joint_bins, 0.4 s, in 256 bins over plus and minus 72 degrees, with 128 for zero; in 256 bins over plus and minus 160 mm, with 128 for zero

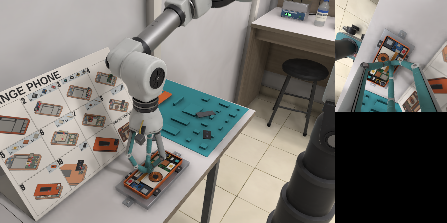R joints 82 -8 -111 74 -93 69 -93, 400 213 39, 0 0 -100, 100 -5 0, 0, tips 0 -6 200, 5 3 200, -5 3 200. Torso joints 434. Base. Camera 50 680 626, 43 -70 -56, -84 -54 3

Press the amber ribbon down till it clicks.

124 127 126 124 126 125 126 0 128 129 127 126 127 127 130 126 127 128 128 128 128
